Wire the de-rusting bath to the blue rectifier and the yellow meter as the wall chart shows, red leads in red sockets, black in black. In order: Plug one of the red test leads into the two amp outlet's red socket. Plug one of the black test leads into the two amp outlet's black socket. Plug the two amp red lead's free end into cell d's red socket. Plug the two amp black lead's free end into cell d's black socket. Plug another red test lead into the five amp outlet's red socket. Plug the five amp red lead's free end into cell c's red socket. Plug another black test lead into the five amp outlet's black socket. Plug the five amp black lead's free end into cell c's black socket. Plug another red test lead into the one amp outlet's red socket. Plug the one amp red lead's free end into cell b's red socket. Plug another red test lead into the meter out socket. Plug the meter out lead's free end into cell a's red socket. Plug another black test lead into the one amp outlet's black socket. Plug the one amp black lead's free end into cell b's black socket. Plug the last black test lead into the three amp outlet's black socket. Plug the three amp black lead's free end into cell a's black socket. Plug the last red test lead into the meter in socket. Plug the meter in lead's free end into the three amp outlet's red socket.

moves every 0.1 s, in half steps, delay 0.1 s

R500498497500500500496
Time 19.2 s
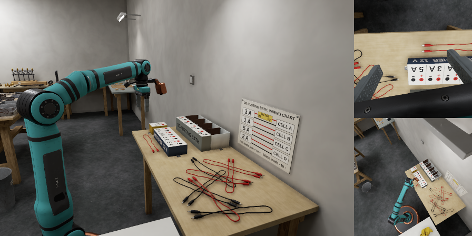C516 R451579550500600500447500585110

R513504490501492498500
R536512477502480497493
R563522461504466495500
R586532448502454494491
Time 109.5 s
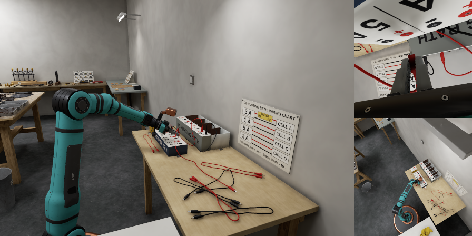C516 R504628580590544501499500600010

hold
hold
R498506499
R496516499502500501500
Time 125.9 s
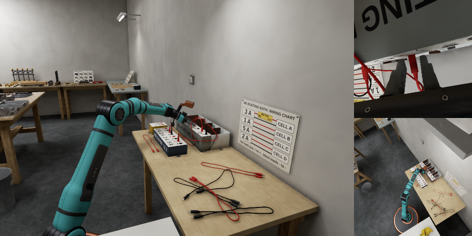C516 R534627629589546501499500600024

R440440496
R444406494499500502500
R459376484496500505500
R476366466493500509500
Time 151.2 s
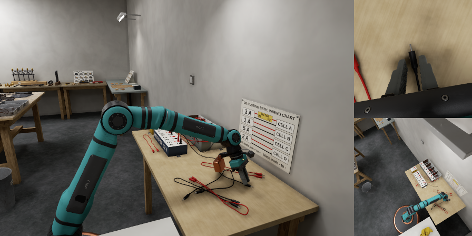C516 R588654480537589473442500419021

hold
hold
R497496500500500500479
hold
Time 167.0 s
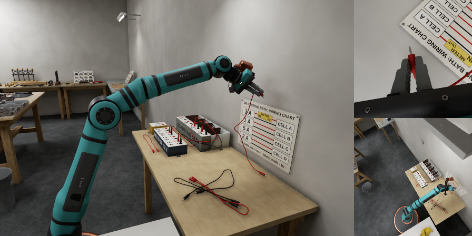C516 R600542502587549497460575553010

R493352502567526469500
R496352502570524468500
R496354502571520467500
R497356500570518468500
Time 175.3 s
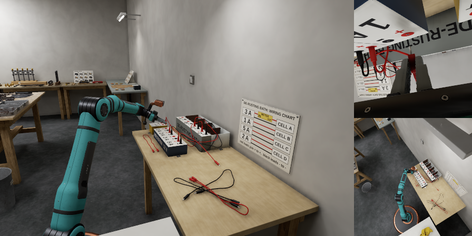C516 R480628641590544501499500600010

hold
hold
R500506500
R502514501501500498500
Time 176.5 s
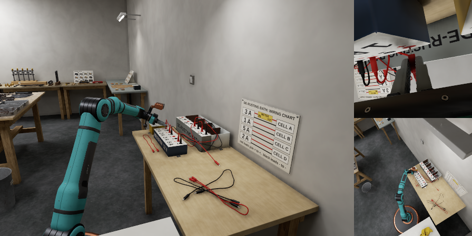C516 R481634642590543501499500600010

hold
hold
R500504497
R500512497
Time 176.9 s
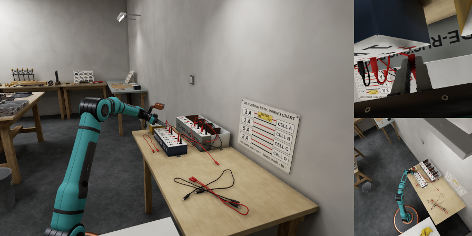C516 R481634642590543501499500600010

R500520497
R501524498
R501522498
R501524498499500502500
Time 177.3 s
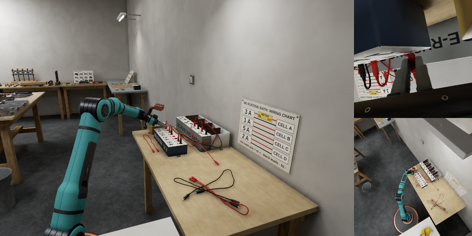C516 R481636642591542501499499600010

hold
R501514498
R501506498
R501498498
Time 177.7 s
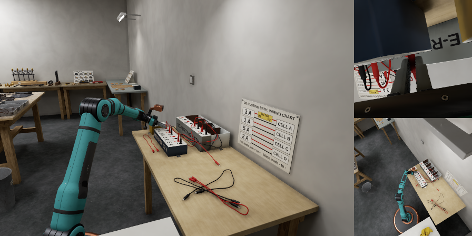C516 R481637642591541501499500600010

R501496498
R500494497
hold
hold
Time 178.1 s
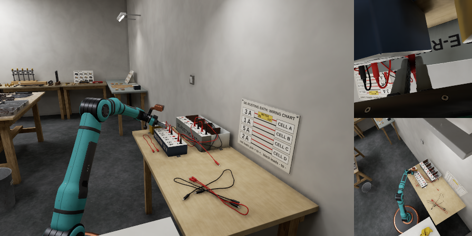C516 R481637642590543501499500600010

R500494497500498500514
R497494498
R477490497
R454480497499500502500
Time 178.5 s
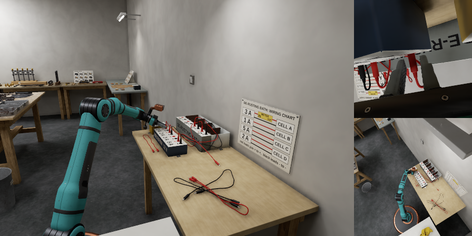C516 R480636642590543501499500600024

R440450496492494504500
R445416496481488508500
R462384491467480513500
R482370484457474517500
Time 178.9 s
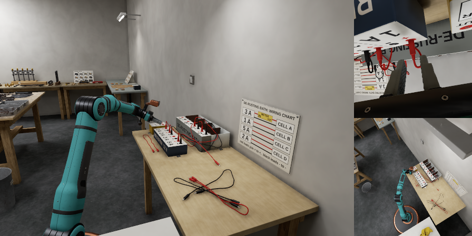C516 R471626641589546502494508599024

R517390458444468520500
R548424428437468522500
R575466404435470525500
R589496389437472529500
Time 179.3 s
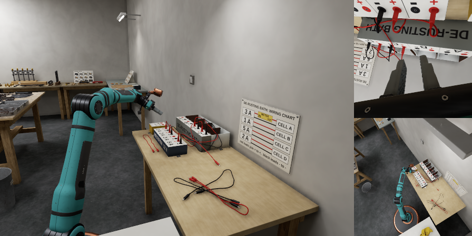C516 R475608633582558499472541587024

R598514384438474531500
R599518382443472531503
R596518382446470534500
R594520383452470536500
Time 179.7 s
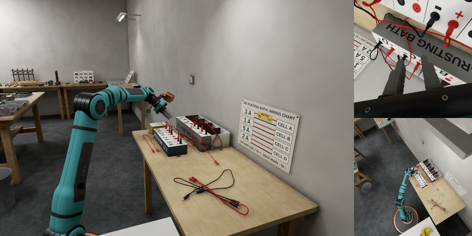C516 R493611612570571488448562559027

R595518384455468538500
R597518385459466539500
R597518385464462540500
R594518386468462541500
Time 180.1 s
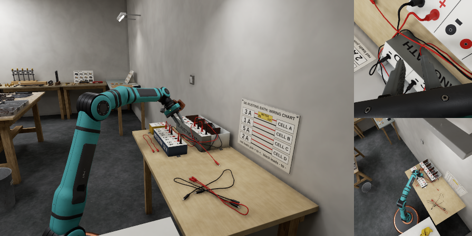C516 R513616588552583478420556523027

R595516387474460540500
R595518387478458541503
R595518387481456541500
R595518387487456540500
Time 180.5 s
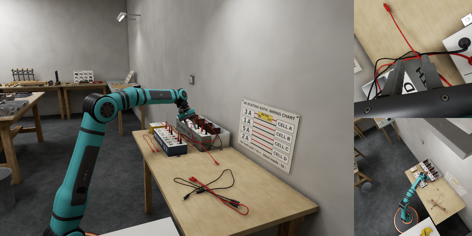C516 R529619569537590477407537495030

R596516390491454538500
R596516390496452538500
R593522393499452534500
R588530399504452531500
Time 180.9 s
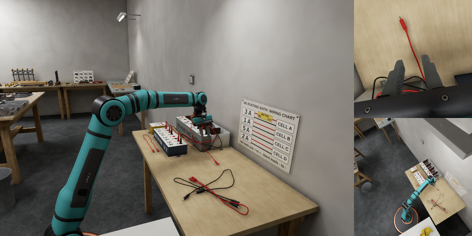C516 R547623549520596480407512465030

R572550417504460524500
R554568440503472515500
R527568468502484507500
R511554486
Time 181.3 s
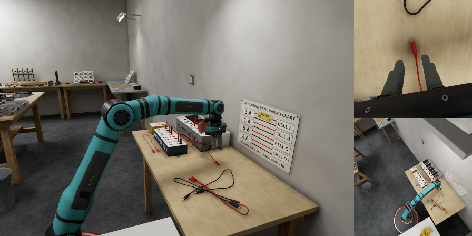C516 R560633534509599487417500444030

R501530496
R498512499500500500500
hold
hold
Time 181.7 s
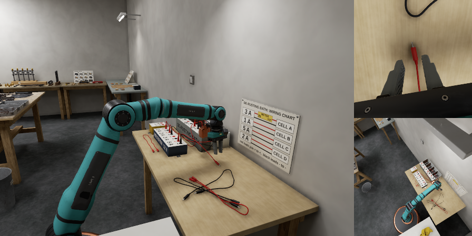C516 R561639533509599487418500443030

hold
hold
hold
R498498503
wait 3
R496520499502500501494
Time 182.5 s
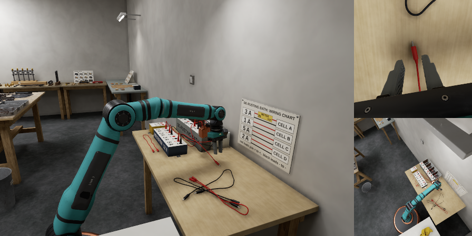C516 R561639534509599487418500443030

R494544501502500501492
R494560501502498501500
R496560499502498501500
R498550496
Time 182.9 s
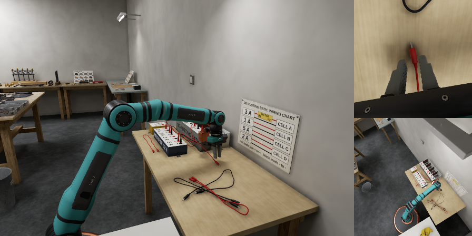C516 R560648534508599488419500442022

R502540494
R501522496
hold
hold
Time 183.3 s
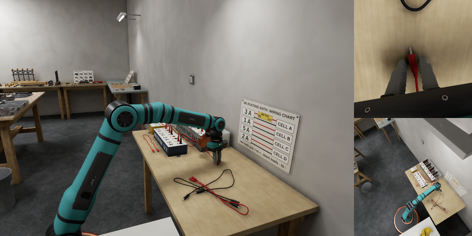C516 R561655533508599488419500442022

hold
R498498499500500500478
hold
hold
hold
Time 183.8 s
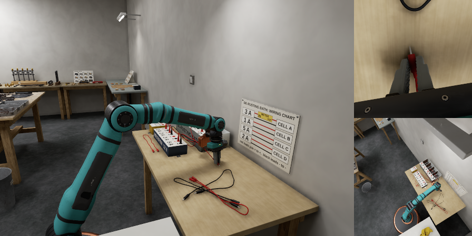C516 R561655533508599488419500442010

hold
hold
R499472502501502498500
R496444505500504497500
R488408516501510493500
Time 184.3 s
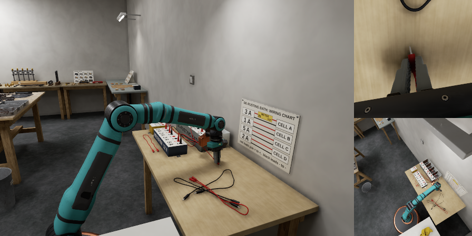C516 R561653533508599489418500442010

R480390530500518487500
R470380552500530477500
R460382571502542468500
R452386584507548462500
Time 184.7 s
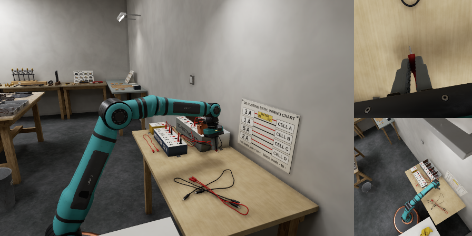C516 R557633540516598487411509455010

R447388588511550460500
R447390591517552458500
R446390592523552457500
R448396596527550458500
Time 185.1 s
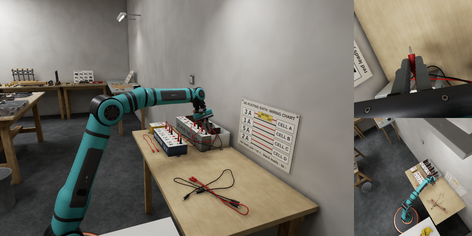C516 R546610559539591485408538493010

R450400600532550459500
R451412609537550458500
R449422618542550459500
R450438626543550460500
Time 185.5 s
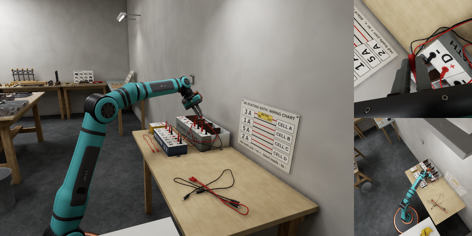C516 R537593580558581489425558532010

R453454633548548461500
R456472638551546464500
R459486641551542466500
R462502643552538469500
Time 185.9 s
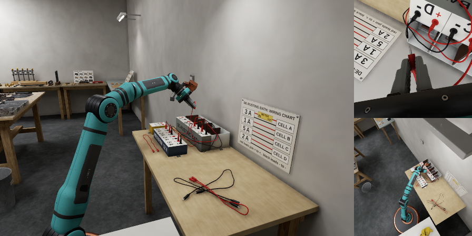C516 R529586603571570492451557566010

R467514644552536469500
R468522642553534470500
R471526642554530473500
R473536636555528475500
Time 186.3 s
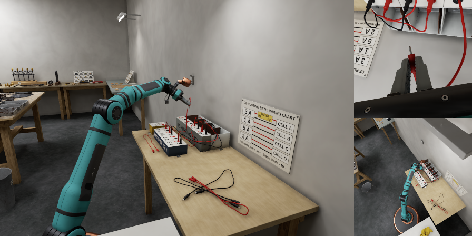C516 R523589630582557495479537590010

R479546628554524476500
R492566602546518480500
R502582575535512487500
R514592541522508492500
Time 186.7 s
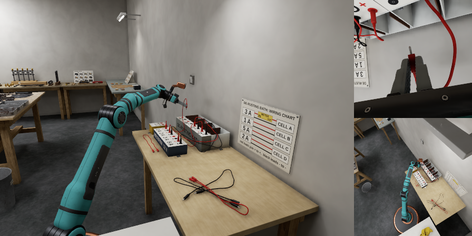C516 R520599653589546500496508600010

R518590519511504496500
R518574506
R514554498502500501500
R507528498
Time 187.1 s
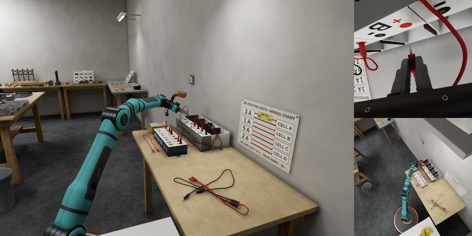C516 R523617657590543501499501600010

R504510495
hold
hold
hold
hold
